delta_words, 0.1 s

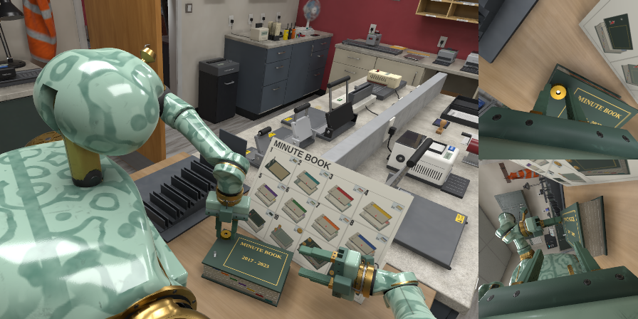R 206 596 550, -88 16 46, 15 99 -7, 60. L 16 637 674, 0 100 0, 99 0 -13, 29. Base. Camera 715, 4 51 86, 100 -8 0

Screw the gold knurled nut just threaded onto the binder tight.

R right 0 tipaway 0 L right 1 up 1 cw 30 close 3 B500500500
